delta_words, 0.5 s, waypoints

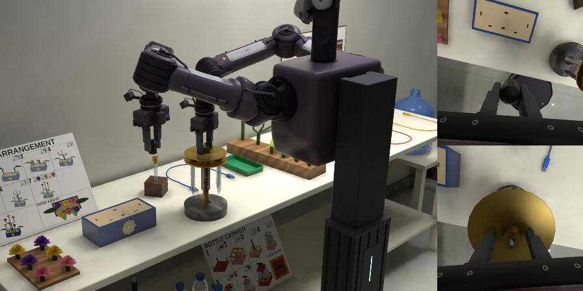R -45 724 1936, 0 100 0, 50 0 86, 50. L -200 638 1728, 0 100 0, 63 0 77, 31. Base. Camera 967, 0 35 94, 100 0 0

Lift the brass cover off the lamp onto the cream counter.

R down 1 tipaway 0 close 28 L right 0 close 10 B500500500
